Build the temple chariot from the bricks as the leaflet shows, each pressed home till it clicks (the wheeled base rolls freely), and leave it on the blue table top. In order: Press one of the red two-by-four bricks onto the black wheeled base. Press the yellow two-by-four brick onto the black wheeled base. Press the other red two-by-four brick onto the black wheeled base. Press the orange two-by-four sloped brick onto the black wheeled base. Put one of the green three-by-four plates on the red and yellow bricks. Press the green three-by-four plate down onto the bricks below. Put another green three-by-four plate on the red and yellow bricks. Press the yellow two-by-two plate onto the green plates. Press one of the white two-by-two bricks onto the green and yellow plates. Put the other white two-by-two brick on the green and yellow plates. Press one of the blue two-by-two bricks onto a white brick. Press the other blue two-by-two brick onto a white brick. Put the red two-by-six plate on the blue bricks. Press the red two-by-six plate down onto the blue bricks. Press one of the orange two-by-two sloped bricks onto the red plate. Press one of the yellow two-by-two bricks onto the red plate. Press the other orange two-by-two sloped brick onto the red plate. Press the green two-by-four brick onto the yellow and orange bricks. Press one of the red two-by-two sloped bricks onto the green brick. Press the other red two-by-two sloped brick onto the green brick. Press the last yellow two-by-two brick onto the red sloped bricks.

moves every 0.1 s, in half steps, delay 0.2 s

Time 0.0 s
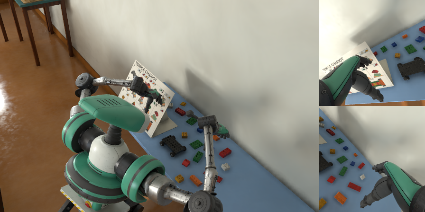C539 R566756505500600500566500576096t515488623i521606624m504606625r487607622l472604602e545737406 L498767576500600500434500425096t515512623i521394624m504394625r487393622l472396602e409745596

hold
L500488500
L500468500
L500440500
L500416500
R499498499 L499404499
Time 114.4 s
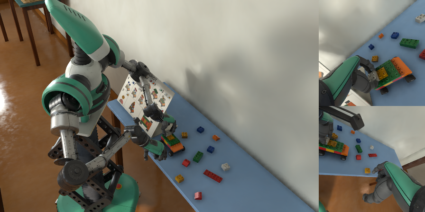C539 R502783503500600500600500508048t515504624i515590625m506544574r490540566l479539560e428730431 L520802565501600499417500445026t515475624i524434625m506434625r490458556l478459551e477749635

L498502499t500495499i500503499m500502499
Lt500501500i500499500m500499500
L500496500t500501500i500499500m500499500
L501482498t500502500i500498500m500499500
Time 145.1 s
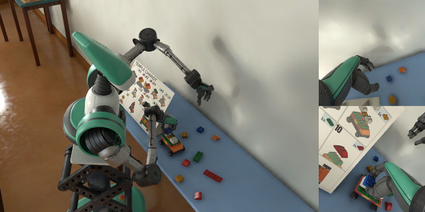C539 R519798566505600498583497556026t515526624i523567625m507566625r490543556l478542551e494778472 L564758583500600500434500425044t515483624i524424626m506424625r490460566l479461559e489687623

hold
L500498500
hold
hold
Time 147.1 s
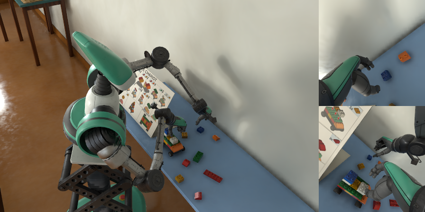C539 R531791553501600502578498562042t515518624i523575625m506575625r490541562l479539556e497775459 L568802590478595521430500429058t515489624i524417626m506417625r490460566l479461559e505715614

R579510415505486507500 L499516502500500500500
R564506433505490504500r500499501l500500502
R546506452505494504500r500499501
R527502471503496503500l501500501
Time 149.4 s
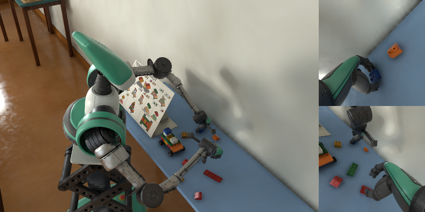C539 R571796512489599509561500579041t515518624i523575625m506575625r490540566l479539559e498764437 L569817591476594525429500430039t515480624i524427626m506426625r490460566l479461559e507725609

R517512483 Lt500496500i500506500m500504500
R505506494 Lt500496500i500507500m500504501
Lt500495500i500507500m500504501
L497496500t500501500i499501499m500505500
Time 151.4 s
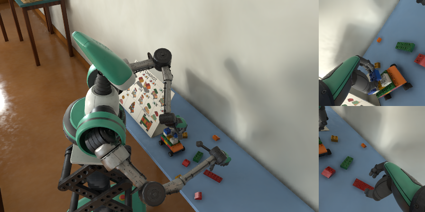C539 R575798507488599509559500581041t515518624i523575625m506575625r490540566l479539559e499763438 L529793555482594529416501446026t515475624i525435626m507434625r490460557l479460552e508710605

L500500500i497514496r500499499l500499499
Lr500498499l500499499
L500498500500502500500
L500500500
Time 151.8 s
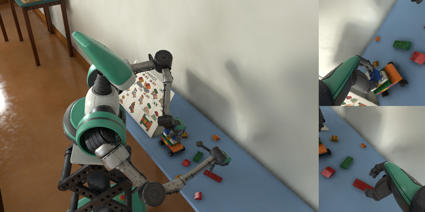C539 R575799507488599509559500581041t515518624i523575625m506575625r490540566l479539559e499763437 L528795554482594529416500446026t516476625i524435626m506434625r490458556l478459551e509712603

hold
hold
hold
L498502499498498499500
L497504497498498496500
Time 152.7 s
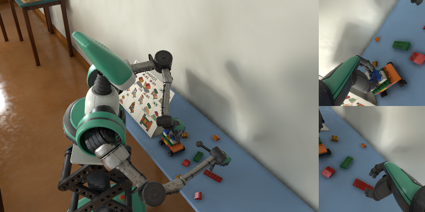C539 R575799507488599509559500581041t515518624i523575625m506575625r490540566l479539559e499763437 L528796553484595527416501446026t516476625i524435626m506434625r490457556l478458551e509712603

L500504500
L500504500t502477493i498514495m500507497
L496502499
L494504498t503474492i498516495m500509497
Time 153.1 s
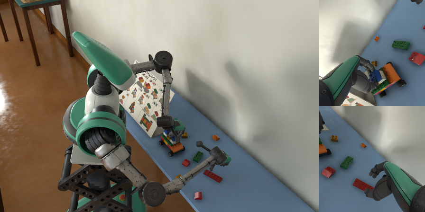C539 R575799507488599509559500581041t515518624i523575625m506575625r490540566l479539559e499763437 L528797553484595527416501445026t515476624i524435626m506434625r490457556l478458551e509713603

L497504500t503476493i498515495m500508497
L500506500t503475493i498516495m500509497
L500512500t504472491i497518494m499511496
L500518500t504469489i497519493m499512495
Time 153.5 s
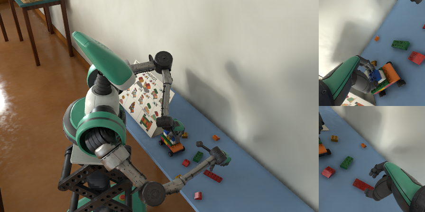C539 R575799507488599509559500581041t515518624i523575625m506575625r490540566l479539559e499763437 L527797553484595527416501445026t515475624i524435626m507434625r490457556l478458551e509713603

L500522503500500500500
L499520502
L497520503t504469489i498516495m500513495
L497518503
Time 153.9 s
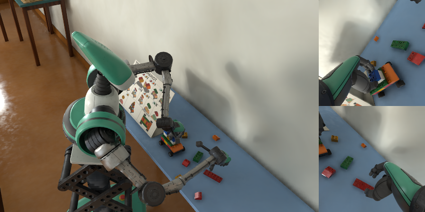C539 R575798507488599509559500581041t515518624i523575625m506575625r490540566l479539559e499763437 L528798553484595527416502445025t514476624i524436625m506435624r490457556l478458551e510714602

L496510505
L496504505
L497504503
L499504502
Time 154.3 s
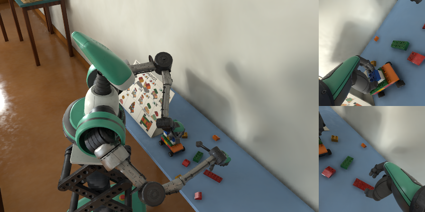C539 R575799507488599509559500581041t515518624i523575625m506575625r490540566l479539559e499763437 L528798553484595527417502445026t514475624i524435626m507434624r490457556l478458551e510714602

L499504502
hold
hold
hold
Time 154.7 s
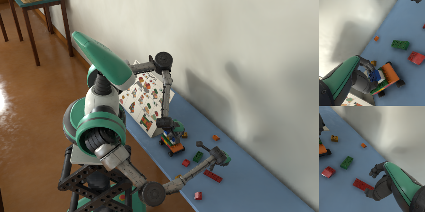C539 R575798507488599509559500581041t515518624i523575625m506575625r490540566l479539559e499763437 L527798553484595527416501445026t514475624i524435626m507434625r490457556l478458551e509714603

Rt500499500i500502500m500499499
Rt500492502i499510502m499489495
Rt500481501i496521501m499475477
Rt500474499i494522499m500471458
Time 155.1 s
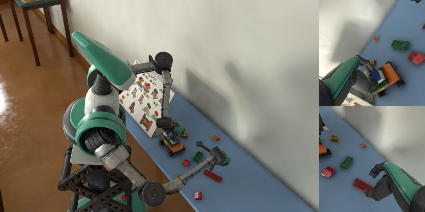C539 R575798507488599509559500581044t515516625i523578626m506572624r490540566l479539559e499763437 L527798553484595527416501445026t514475624i524435626m507434625r490457556l478458551e509714603

Rt500478497i494520497m500481460
Rm501494474
Ri498506498
Rm501500496
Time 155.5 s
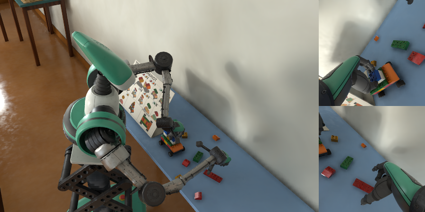C539 R575799507488599509559500580067t515491624i517603625m506543581r490540566l479539559e499763437 L527798553484595527416501445026t514475624i524435626m507434625r490457556l478458551e509714603

Ri499500500
hold
hold
hold
hold
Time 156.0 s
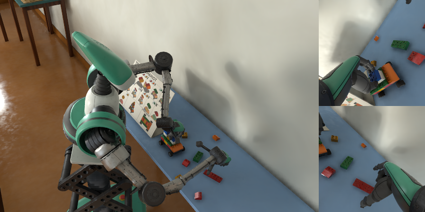C539 R575799507488599509559500581071t515488623i515605624m507543575r490540566l479539559e499763437 L527798553484595527416501445026t514475624i524435626m507434625r490457556l478458551e509714603

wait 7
Lt502469490
hold
hold
hold
R500516500t500507502i500493502 Lt502475492i498514496m499510496
R500534500t500513502i500488502 L499502502t501490498i499505499m500504499
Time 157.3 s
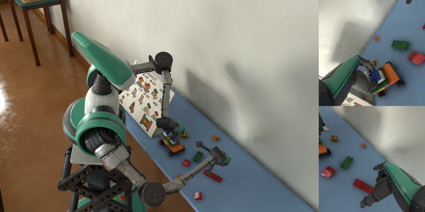C539 R575799507488599509559500581071t515488623i515605624m507543575r490540566l479539559e499763437 L527798553484595527416501445026t514475624i524435626m507434625r490457556l478458551e509714603

R500556500t500515500i500484498 L499500502t500501500i500499500m500499500
R500562500t500511497i500488495 L499496502t500501500i500499500
R497556500t500508492i500490488 L500480500t500502500i500498500m500498500e497484503
R497540500t501510486i501489485 L502462504t500502500i500498500m500498500e494474510
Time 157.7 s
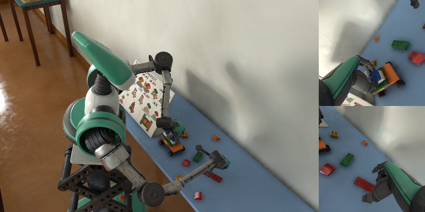C539 R575808507487599509559500581047t515504624i515588623m507543575r490540566l479539559e497766439 L527798553484595527416501445030t514478624i524433626m507433625r490457556l478458551e509714603

R498520499t501510485i501491488 L510452522498500499500t500504500i500494500m500495500r500500501l500500501e484468531
R500508500t500505491i500497494 L519456540498498499500t500505500i500492500m500493500r500502504l500502504e477470546
Rt499503496i499502500 L522466542497498497500t501503500r500501503l501503504
Rt500505498i500497499m500500499r500500499 L515478531t501501500i500497499r500502506l500501504
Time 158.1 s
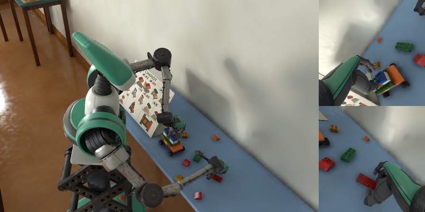C539 R575813507488599509559500580030t516515608i516576608m507543575r490540566l479539559e497768440 L529790557484595526417501445039t514481624i524428626m507428625r490458557l478459552e507709608

Rt500502499i500498500r500501500 L506488515m499499500l501500502
Rt500501500i500499499 L502494504t500499500r500500504l500500502
Rt500500499i500501500r500500501 Lr500500502
Rm500500501 Lr500500502l500500502
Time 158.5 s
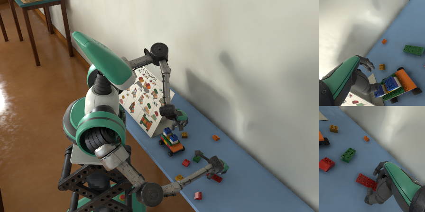C539 R575814507488599509559500580026t516518607i516575608m507543574r490540566l479539559e496767440 L531786561485596525417501445042t515482624i524425625m506425625r490460563l478460556e504707612

Lr500500502
R502506501 L505498509r500500502l501500502
R503520503 L511494525498498499500
R505530504 L522488545496498499500
R502532504 L531482563494498498500l500500501
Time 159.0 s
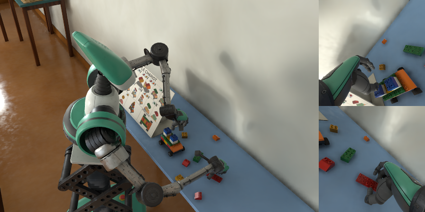C539 R576814507488599509559500580026t516518606i516576608m507543575r490540566l479539559e497768441 L532786562485596525417501445042t515482624i524425625m506425625r490460566l479461558e503706614

R500528503 L541476584494496495500e448486568
R497528500 L549474604492494494500e434488575
R498520499 L554472619492496494500e423494579
L552474625490496494500
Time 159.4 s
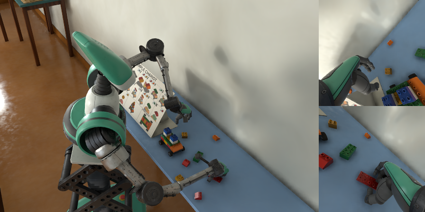C539 R576821508487599509559500580026t516518606i516576608m507543575r490540566l479539559e496769442 L539783576486597521418501442042t515482624i524425625m506425625r490460566l479461559e493704628

Rt501499501i500500501 L542476630489498491500
L526486634486500488500
R498510499t500499501 L497500625483502489500
L462514604482506487500
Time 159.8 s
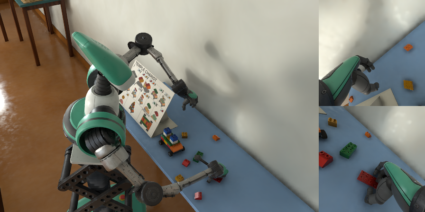C539 R576821508488599510559499580026t517519606i517576607m507543575r490540566l479539559e496770442 L549778601491599513419500441042t515482624i524425625m506425625r490460566l479461559e474708643

Ri499500501 L448524574485508487500
L457530545489506491500
L476524522
L492512506498502499500
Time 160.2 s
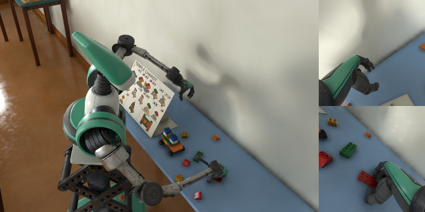C539 R576821508488599509560500580026t516518606i516576607m507543575r490540566l479539559e496770443 L542781620499600502417500444042t515482624i524425625m506425625r490460566l479461559e450719652

L500504500
hold
hold
hold
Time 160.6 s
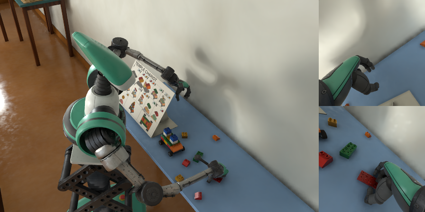C539 R576821508488599510559499580026t516518606i516575607m507543575r490540566l479539559e496770443 L540783621500600500416500445042t515482624i524425625m506425625r490460566l479461559e447720653

hold
L503500500
Rt499499501 L504500498
hold
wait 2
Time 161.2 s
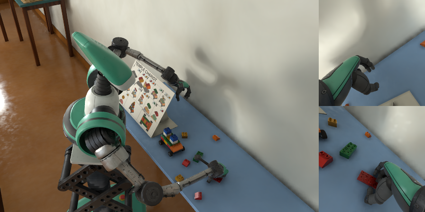C539 R576821508488599510560499580026t516518606i516575607m507543575r490540566l479539559e496770443 L541783621500600500416500445042t515482624i524425625m506425625r490460566l479461559e448720653

Rt500505500i500495500
hold
R498510499i501495500
Ri500495500
R500508500
Rt500501501i500496501
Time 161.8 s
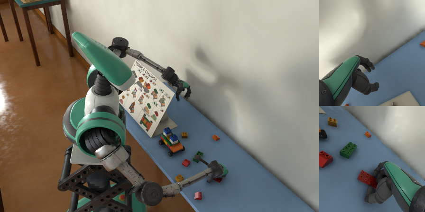C539 R576821508488599509560500580021t516521606i517571607m507543575r490540566l479539559e496770442 L541783621500600500416500445042t515482624i524425625m506425625r490460566l479461559e448720653

Rt500497501i501496501
Ri501496501
Ri501495500
Ri500495500
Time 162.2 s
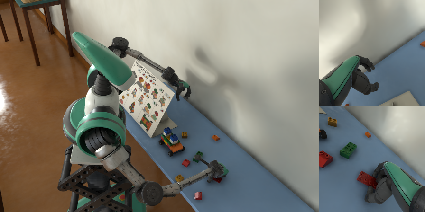C539 R576821508488599509560500580019t517521606i518566607m507543575r490540566l479539559e496770443 L541783621500600500416500445042t515482624i524425625m506425625r490460566l479461559e448720653

Rt500502500i500499500m500500499r500500499
Rt500505499i500498498m500500497r500500497l500500498
Rt500506499i500497498
Rm500500497r500500497l501500497
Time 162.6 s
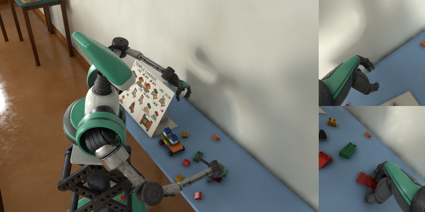C539 R576821508488599509559500580018t517520606i518563607m507543574r490540566l479539559e496770443 L541783621500600500416500445042t515482624i524425625m506425625r490460566l479461559e448720653

Rt500504499i501494498m500500497r500500497
Rm500500497r500500497l501500498
R500506500m500500497r500500497l500500498
hold
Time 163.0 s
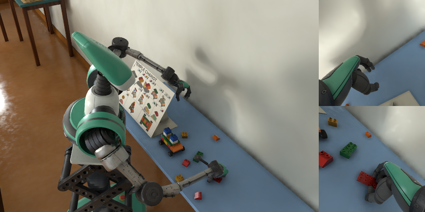C539 R576821508488599509559500580016t517523606i518565607m507543570r490540562l479539556e496770442 L541783621500600500416500445042t515482624i524425625m506425625r490460566l479461559e448720653

Rm500500497r500500497l500500498
hold
Rm500500497l500501498
R500506500m500501497r499501498
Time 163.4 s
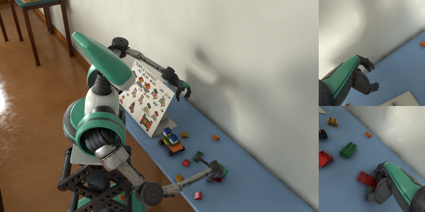C539 R576821508488599509559500580016t517523606i518565608m507543566r491540559l479540553e496770442 L541783621500600500416500445042t515482624i524425625m506425625r490460566l479461559e448720653

R500500500
R500490500
R499472502m500501499r500502499l500501499
R496454505t499501499i501494499
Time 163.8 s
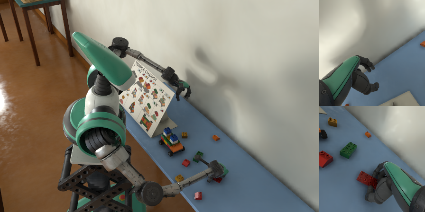C539 R576821508487599509559500580016t517523607i518566608m507544563r490540557l479541552e496770442 L541783621500600500416500445042t515482624i524425625m506425625r490460566l479461559e448720653

R484438516500502500500t499499499i501496499m500500501r500502500l500501500e503484481
R469430531500506500500m500499503r500500502l500499502
R448434553500512500500t499500499i500496498m500499504r500500503
R431444567502514501500t499502499i500496498
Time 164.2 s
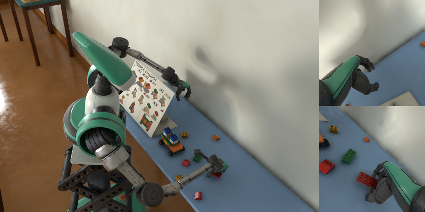C539 R574812510488599509560500580017t517522607i518565608m507545563r490542557l478542551e497768440 L541783621500600500416500445042t515482624i524425625m506425625r490460566l479461559e448720653

R417454580502516501500t500503499m500500501
R414458584500516500500i501495498m500501499r500500499l501501499
R412462586500518500500t500504498m500501498r500501498
R414462587500518500500i501494497m500500497l500501498
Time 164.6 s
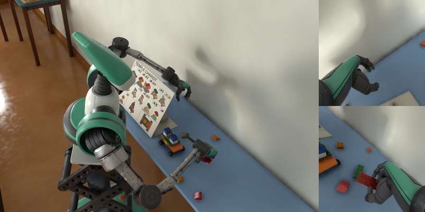C539 R557800526489599511569500572017t517522607i518564608m507544566r490542559l478541553e494769439 L541783621500600500416500445042t515482624i524425625m506425625r490460566l479461559e448720653

R414462587500518500500m500500498r500501498
R412462586499518502500m500500498
R415464583500518503500i501493497
R417470580500516500500
